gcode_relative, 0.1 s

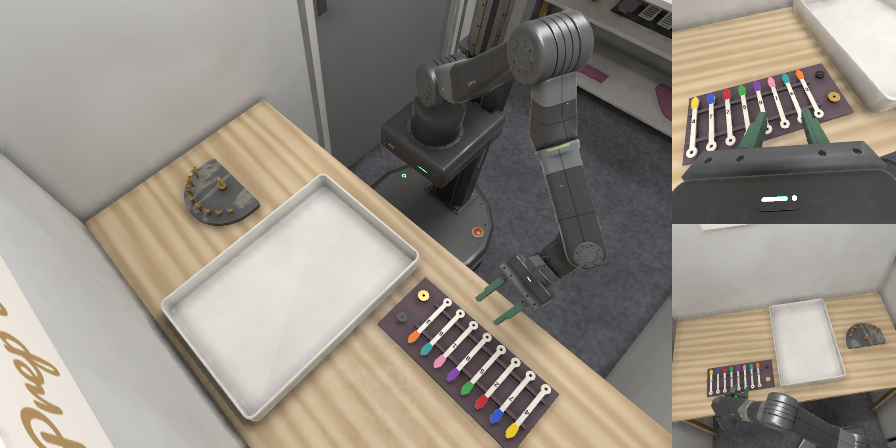R 426 456 921, 77 -20 -61, -24 -97 2, 49. Base. Camera 834 492 1864, -29 -39 -87, -73 68 -7

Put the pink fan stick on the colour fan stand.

G91 G1 X5.7 Y-0.9 Z-11.4 A0.4 B0.3 C-2.2 S28.2
